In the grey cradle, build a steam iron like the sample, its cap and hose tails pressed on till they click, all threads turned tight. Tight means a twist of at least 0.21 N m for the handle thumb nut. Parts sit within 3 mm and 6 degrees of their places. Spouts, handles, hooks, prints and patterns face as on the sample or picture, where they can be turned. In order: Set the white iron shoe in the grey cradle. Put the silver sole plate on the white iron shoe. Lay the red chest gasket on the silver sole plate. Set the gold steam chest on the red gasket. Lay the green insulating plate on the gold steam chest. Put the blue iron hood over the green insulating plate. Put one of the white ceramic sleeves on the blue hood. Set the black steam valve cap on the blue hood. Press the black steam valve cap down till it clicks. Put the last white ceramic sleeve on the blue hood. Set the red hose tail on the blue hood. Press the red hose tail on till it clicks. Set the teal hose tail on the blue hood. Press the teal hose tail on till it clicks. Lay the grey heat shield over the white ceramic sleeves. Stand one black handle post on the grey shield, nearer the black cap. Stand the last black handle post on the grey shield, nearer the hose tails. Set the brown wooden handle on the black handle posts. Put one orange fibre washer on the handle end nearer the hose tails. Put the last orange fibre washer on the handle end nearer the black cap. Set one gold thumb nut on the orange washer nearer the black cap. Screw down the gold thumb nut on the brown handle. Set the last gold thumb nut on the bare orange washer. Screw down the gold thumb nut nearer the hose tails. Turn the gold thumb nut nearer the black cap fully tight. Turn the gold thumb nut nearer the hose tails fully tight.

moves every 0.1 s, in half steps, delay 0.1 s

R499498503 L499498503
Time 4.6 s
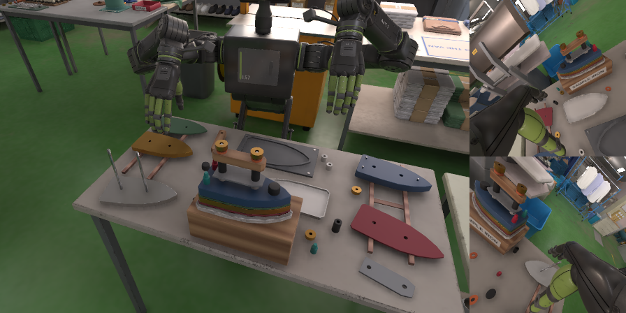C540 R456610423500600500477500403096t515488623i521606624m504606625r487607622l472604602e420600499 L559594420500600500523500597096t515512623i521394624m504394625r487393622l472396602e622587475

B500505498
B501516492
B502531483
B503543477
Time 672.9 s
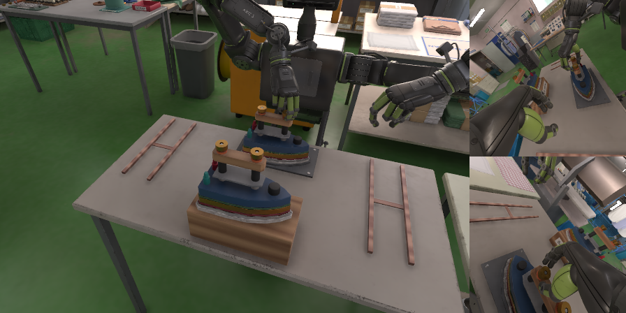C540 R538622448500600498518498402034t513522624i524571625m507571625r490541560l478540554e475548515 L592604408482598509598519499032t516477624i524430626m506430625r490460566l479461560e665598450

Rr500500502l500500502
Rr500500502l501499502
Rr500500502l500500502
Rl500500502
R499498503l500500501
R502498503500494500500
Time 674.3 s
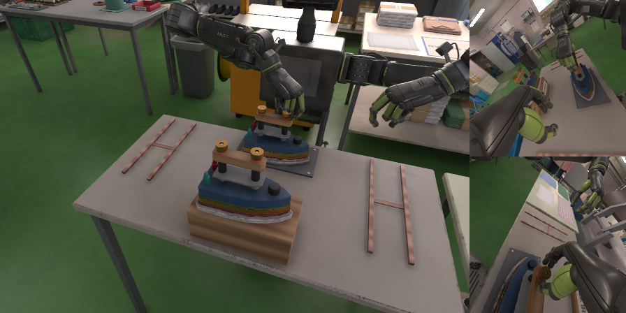C540 R538622448500600499584499445032t515523624i524570625m507571625r490540566l478539560e455572503 L591604407482598509598519499032t516477624i524430626m506430625r490460566l479461560e665598450

hold
hold
Rt500505500i500495500m500496500
hold
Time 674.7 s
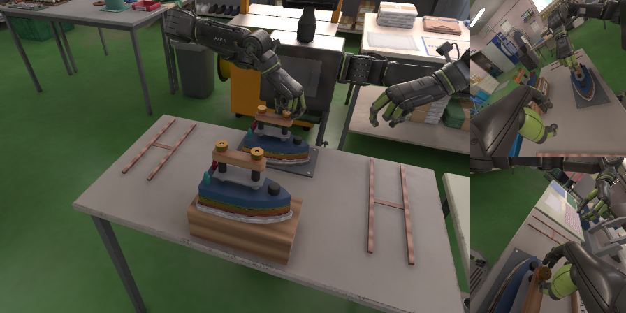C540 R539622448501600498588498452032t515523624i524570625m507571625r490540566l478539560e454575502 L592604408482598509598519499032t516477624i524430626m506430625r490460566l479461560e665598450

Rt500505500i500495500m500496500
R498498501500502500500t501500500i500495500m500495500
Rt500499500i500495500
Ri499500500m500495500
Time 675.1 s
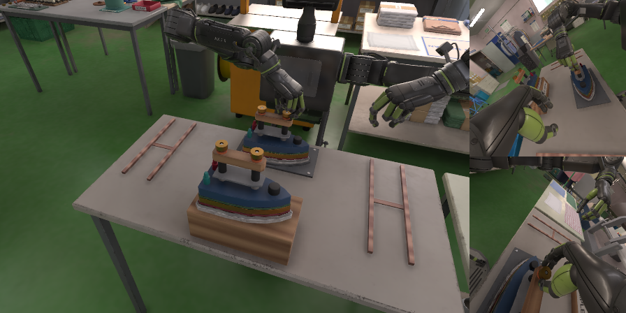C540 R538622448501600498587499451023t515527625i524564625m507566625r490540566l478539560e454574502 L591604408482598509598519499032t516477624i524430626m506430625r490460566l479461560e665598450

Rt500502500i499499500m499500500
Rt501517496i499493498m499495498r500500499l500500499
R498500504498502501500t503530490i498486496m499489495r500500497l501500497
R499500503498504501500i498486495m500488495
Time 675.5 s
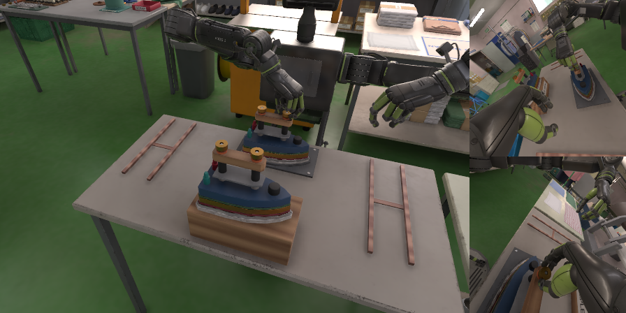C540 R539622448501600498587499451020t515528625i524563626m506563625r490540565l478539559e454574502 L592604408482598509598519499032t516477624i524430626m506430625r490460566l479461560e665598450

R498498501500518500500t502527490i498485495m500487495r500500497l501501497
R498498501500532500500r500500497l501501497
R498498501500538500500i497486495r500500497
R498498501500538500500t504528489i496486495m499486494r500500497l500500498e522454526
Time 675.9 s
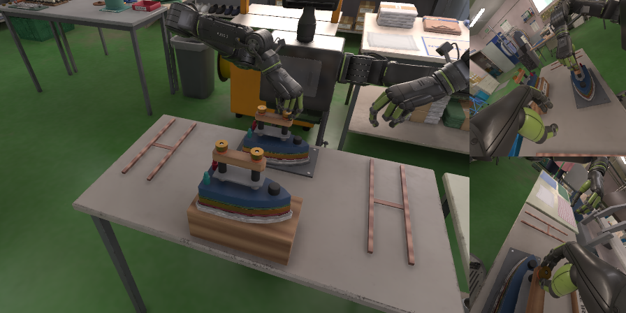C540 R539622448500600498578499438018t514529624i525561625m507563625r490540561l479540555e455571505 L592604408482598509598519499032t516477624i524430626m506430625r490460566l479461560e665598450

R498498501500538500500t506526490i496487495m499487494r500500497l500500498
R497498499500540500500t508530488i496485494m499485493l500500498
R495498499500540500500t510533486i496484493m499483492r500501498l500501498
R495498499498540501500t513536484i496482493m499482491
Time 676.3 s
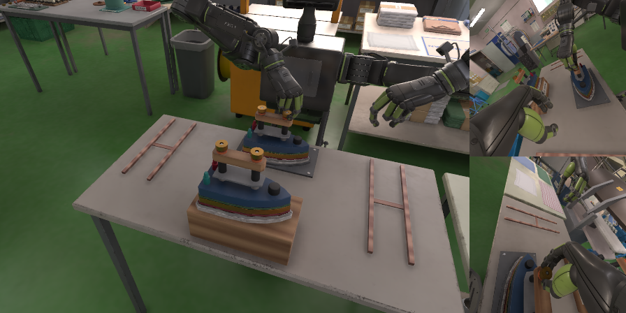C540 R539622449500600499558499418017t508530624i524560625m506563625r490540558l479540552e461561510 L592604408481598509598519499032t516477624i524430626m506430625r490460566l479461560e665598450

R494498497498542501500t515536484m499481491e545452522
R492498498500542500500t517536484r499501499l500501499
R497498502500540500500i496481492m500484492
R499498503500538500500
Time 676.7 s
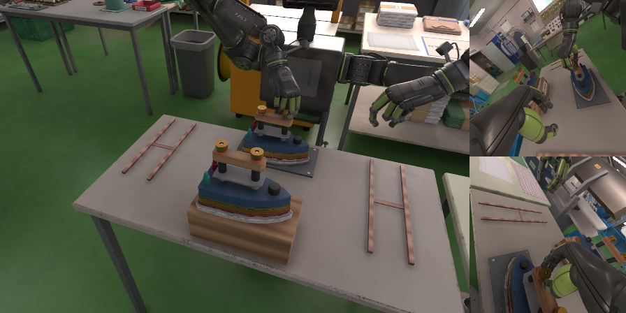C540 R538622448500600498531498405014t508531623i524562625m505559624r490541557l478541551e469552514 L591604408482598509598519499032t516477624i524430626m506430625r490460566l479461560e665598450

R502496503500524500500t516534484i496478491m500488494r500502499e526484501
hold
Rt518534484
hold
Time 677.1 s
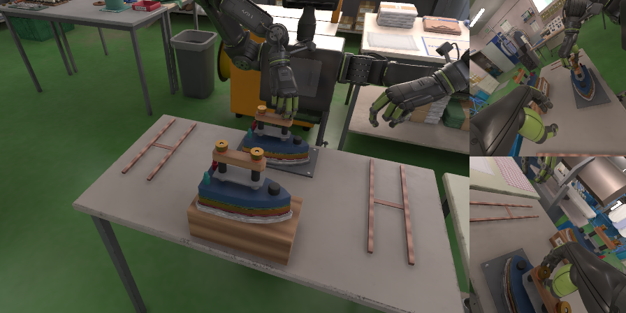C540 R538622448500600498518498402012t508532623i526562626m506558623r490543556l478542551e474549515 L591604407482598509598519499032t516477624i524430626m506430625r490460566l479461560e665598450

Rt515526490i495483493m500491496
Rt505509498i498494498m500497499
Rt500499500i500501500m500501500
Rt500497500i500503500m500503500
Rt501496500i500505500m500505500
Rt505492501i499508500m500511501r500498503l500499504
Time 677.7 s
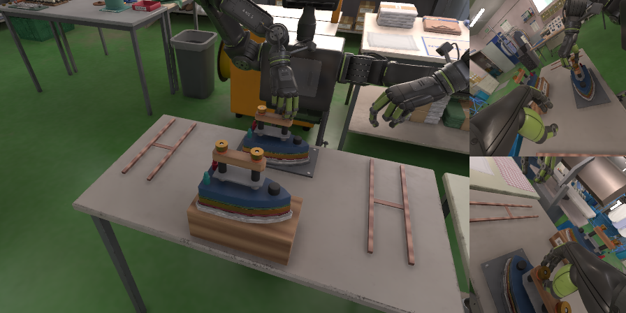C540 R538622448500600498518498402018t507529623i526564626m506560624r490543556l478542551e474549515 L592604408482598509598519499032t516477624i524430626m506430625r490460566l479461560e665598450

Rt508492501i499506500m500512501r500498506l500499503
Rt508495501m501508501r500499504l501498506
Rt504499501i499500500m501502501r500500502l500499503
Rt501501500m500498500r500500502l500500503
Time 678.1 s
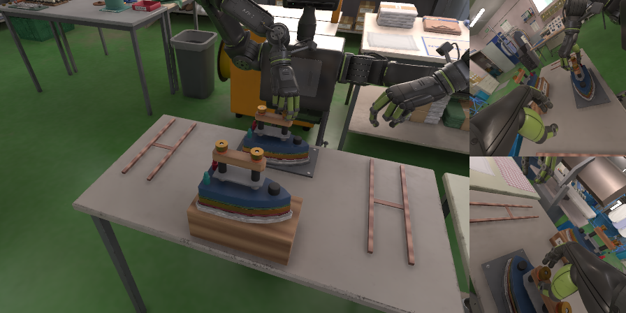C540 R539622448500600498518498402035t515522624i525571626m506572625r490541561l479540556e474549515 L592604408482598509598519499032t516477624i524430626m506430625r490460566l479461560e665598450

Rm500498500l500500502
Rr500500502
Rt500501500r500500502
Rr500500502l501500501
Rr500500502
hold
Rr500499501l500499501
R501498502500494500500r500499501
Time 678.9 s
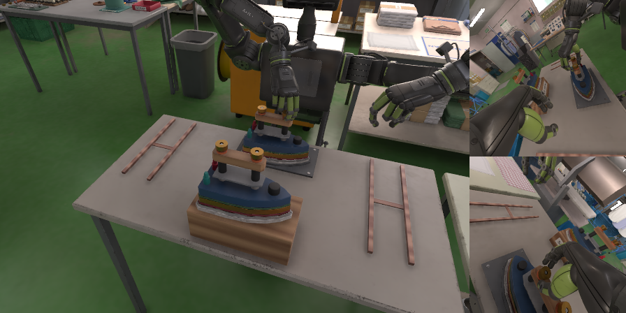C540 R539622448500600498518498402032t515523624i524570626m506570625r490541565l479540559e474549515 L592604408482598509598519499032t516477624i524430626m506430625r490460566l479461560e665598450

R501500502500466500500
R499500503500438500500
R497500502500424500500
R497498502500420500500e436582461
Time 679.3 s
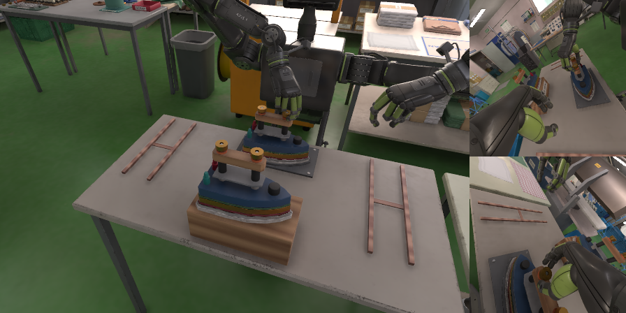C540 R539622448500600498541499409032t515523624i524570626m506570625r490540566l479539560e466555512 L592604408481598509598519499032t516477624i524430626m506430625r490460566l479461560e665598450

R498498501500420500500
R501498502498426501500
R499500503498452501500
R499498503500482500500
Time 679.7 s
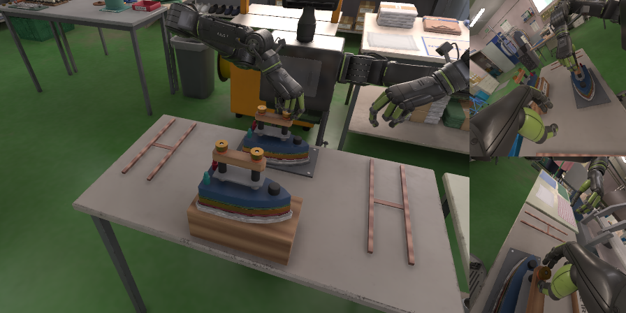C540 R539622448500600498584499445032t515523624i524570626m506570625r490540566l479539560e455573503 L591604408482598509598519499032t516477624i524430626m506430625r490460566l479461560e665598450

hold
R499498503
Rt500505500i500494500m500495500
hold
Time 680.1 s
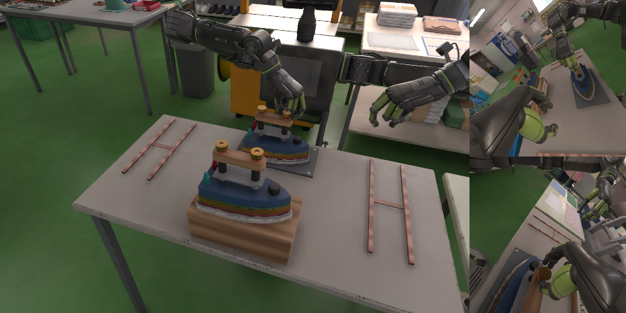C540 R539622448500600498588499452032t515523624i524570626m506570625r490540566l479539560e454575501 L592604408482598509598519499032t516477624i524430626m506430625r490460566l479461560e665598450

Ri500493500m500495500
Rt500499500i500494500m500495500
Ri500494500m500495500
R499498503500502500500i499498499m500495500
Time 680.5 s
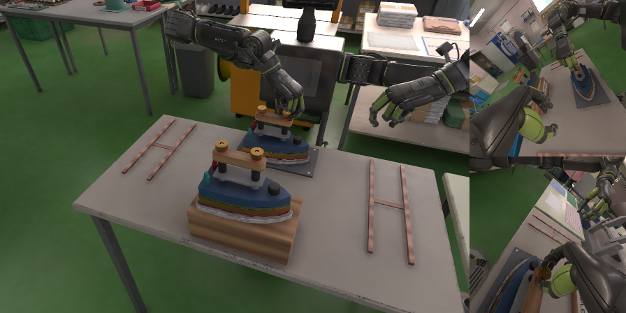C540 R539622448500600498588499452023t516526625i524563626m506564625r490540566l479539560e454575501 L591604408482598509598519499032t516477624i524430626m506430625r490460566l479461560e665598450

Rt501515496i498493497m500495497r500500499l500501499
Rt502530490i497487495m499490494r500500497l501500497
Rt504539483i497481492m499484491
Rt504536484r500500497l501501497
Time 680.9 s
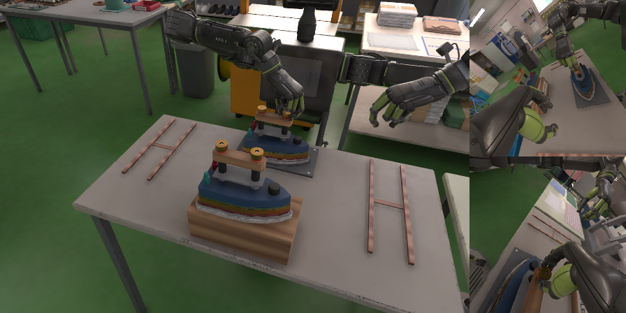C540 R539622448500600499587499451019t516528624i523561625m506562625r490540565l479539559e454575502 L592604408482598509598519499032t516477624i524430626m506430625r490460566l479461560e665598450

R498496501499504498500i497480492m499483492r500500497l501500497
R498496501499518498500r500500497l501500498e506478515
R498496501498532501500r500500497l500500498
R498496501498538501500
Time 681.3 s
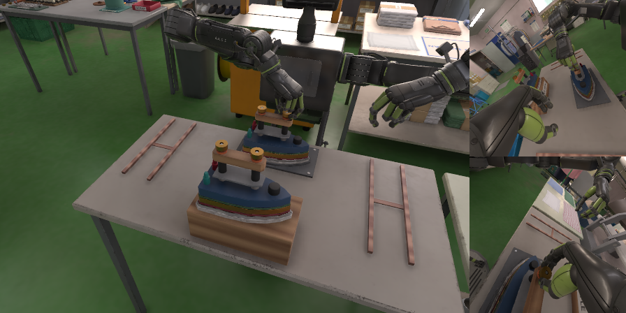C540 R539622448501600499584499446018t516529624i524561625m507563625r490540561l479539555e455573503 L591604408482598509598519499032t516477624i524430626m506430625r490460566l479461560e665598450

R497498499500540500500r500501497l500500498
R496498500500540500500
R496496500498540501500t509535485i496482493m499482491l500501498
R496498498498540501500e535450524
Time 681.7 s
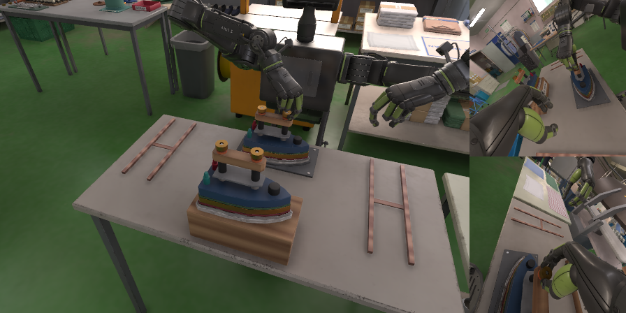C540 R539622449500600498566499425016t510530623i525560625m506563625r491540558l479539553e459565508 L592604408482598509598519499032t516477624i524430626m506430625r490460566l479461560e665598450

R495498499500540500500t512534485i495483493m499481491r499501499
R495496499500540500500t514535485l500501499
R495496499500542500500
R492496498498542501500t518534485m497480490r500502499l500501499e551458519
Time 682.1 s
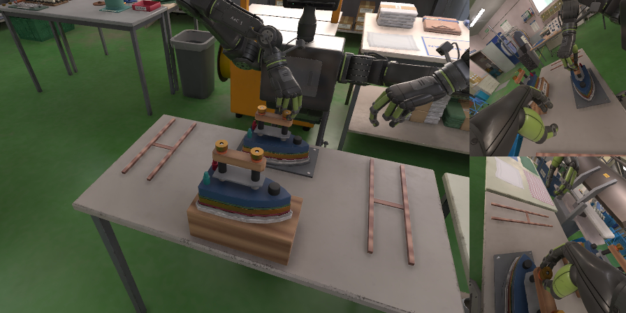C540 R539622449501600498543498410015t506531623i526558625m508563625r490541557l478541551e466555512 L592604408481598509598519499032t516477624i524430626m506430625r490460566l479461560e665598450

R492496498499540503500t520534485i495484493
R495496499501526502500
Rt521535484
hold
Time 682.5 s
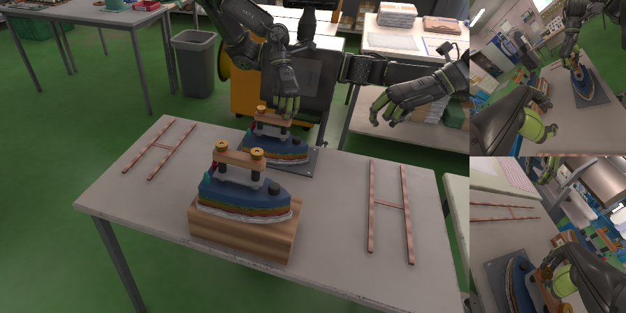C540 R539622449500600498520498402014t506531623i526557625m502562625r490543556l478542551e474549515 L592604408482598509598519499032t516477624i524430626m506430625r490460566l479461560e665598450

Rt522535483i495483492m504482491
Rt517527490i496487495m503485493
Rt506510498i498496498m500495498
Rt498499500i499501500m496500500
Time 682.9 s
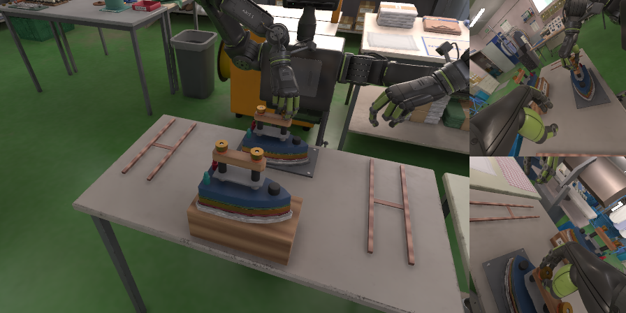C540 R539622449500600498519498402014t508531623i527558625m505563625r490543556l478542551e474549515 L591604408482598509598519499032t516477624i524430626m506430625r490460566l479461560e665598450

Rt499497500i499503500m498503500
Rt500495500i500505500m498505500
Rt505493500i500511500m501509500r500498504l500499504
Rt507495501i498511500m503505500r500499504l500499503
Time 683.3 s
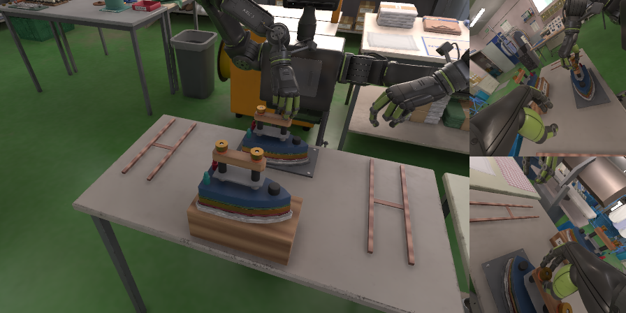C540 R539622448500600498518498402022t506527623i527561625m501565625r490543556l478542551e474549515 L592604408482598509598519499032t516477624i524430626m506430625r490460566l479461560e665598450

Rt507498501i497507500r500498507l501498506
Ri498501500m503499500r500500504l500500503
Rr500500503l500500503
Rt501501500r500500502l500500502
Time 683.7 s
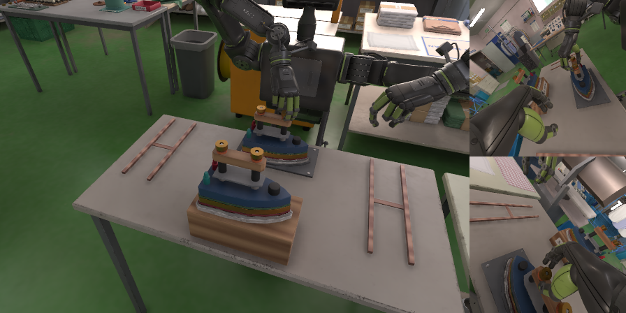C540 R539622448500600498518498402033t514522624i524571625m505571625r490541562l478540556e474549515 L592604408482598509598519499032t516477624i524430626m506430625r490460566l479461560e665598450

Rm501500500r500500502
hold
Rr500499501l501500501
R497498502r500499501
R497498502500494500500
R497500502500466500500r500500501l500499501
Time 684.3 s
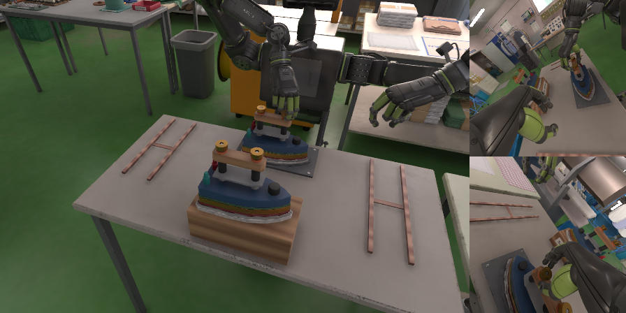C540 R538622448500600498518499402032t514523624i524570625m506570625r490540565l479540559e474549515 L592604408482598509598519499032t516477624i524430626m506430625r490460566l479461560e665598450

R498500501500438500500e431556478
R496500500499424498500
R497498502500420500500
R498498501500420500500e449584456
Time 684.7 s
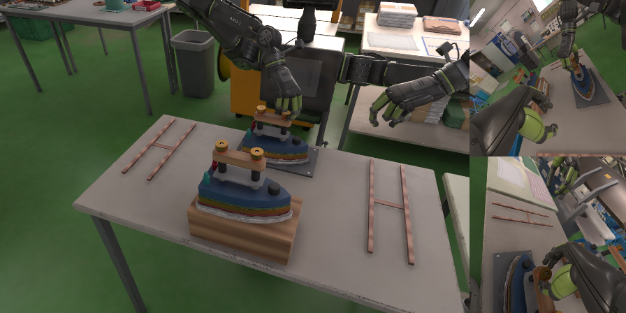C540 R538622448500600498554499416032t514523624i524570625m506570625r490540566l479539560e462559511 L591604408482598509598519499032t516477624i524430626m506430625r490460566l479461560e665598450

R501498502500426500500
R501498502499452498500
hold
R498498504
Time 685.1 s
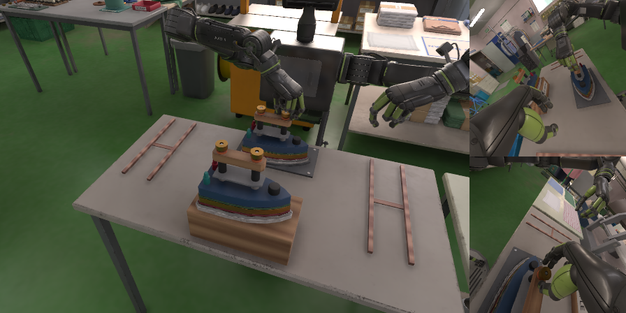C540 R538622448501600499587499451032t514523624i524570625m506570625r490540566l479539560e454575502 L592604407482598509598519499032t516477624i524430626m506430625r490460566l479461560e665598450

hold
Rt501504500i499496500m500495500
hold
Rt500504500i500496500m500495500
